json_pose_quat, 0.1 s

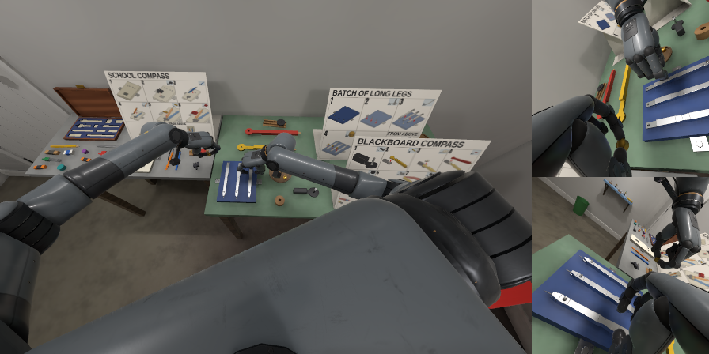R 479 -122 44, 6 4 -100, 55 83 7, 11, tips 17 27 107, 26 66 109, 6 44 75, -13 40 67. L 605 12 95, 13 -5 -99, -10 99 -6, 2, tips 18 -32 107, 25 -58 109, 6 -45 63, -14 -43 56. Base. Head -24 61. Camera 110 -26 696, 44 -19 -88, -40 -92 0
{"right": {"position": [0.479, -0.122, 0.044], "rotation": [0.021, 0.288, 0.957, 0.029], "gripper": 0.011, "thumb": [0.017, 0.027, 0.107], "index": [0.026, 0.066, 0.109], "middle": [0.006, 0.044, 0.075], "ring": [-0.013, 0.040, 0.067]}, "left": {"position": [0.605, 0.012, 0.095], "rotation": [0.065, -0.053, 0.996, -0.026], "gripper": 0.002, "thumb": [0.018, -0.032, 0.107], "index": [0.025, -0.058, 0.109], "middle": [0.006, -0.045, 0.063], "ring": [-0.014, -0.043, 0.056]}, "base": [0.000, 0.000, 0.000], "head": [-0.413, 1.073]}

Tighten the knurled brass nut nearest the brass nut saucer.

{"right": {"position": [0.491, -0.138, 0.048], "rotation": [0.011, 0.212, 0.976, 0.036], "gripper": 0.012, "index": [0.026, 0.066, 0.110], "middle": [0.006, 0.044, 0.074], "ring": [-0.013, 0.040, 0.066]}, "left": {"position": [0.570, 0.011, 0.093], "rotation": [0.062, -0.092, 0.993, -0.031], "gripper": 0.000, "thumb": [0.019, -0.039, 0.105], "index": [0.024, -0.052, 0.106]}}
